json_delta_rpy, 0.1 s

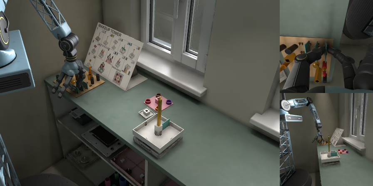R 392 352 56, -1 -1 -100, -92 -38 1, 5, tips 0 -15 176, 30 125 156, 0 13 178, -30 124 157. Base. Camera 165 -1034 1009, 33 73 -59, 91 -41 0

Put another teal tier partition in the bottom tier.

{"arm": {"grip": 0.00, "thumb": {"thumb_x": 0.0, "thumb_y": 0.9, "thumb_z": 0.0}}}
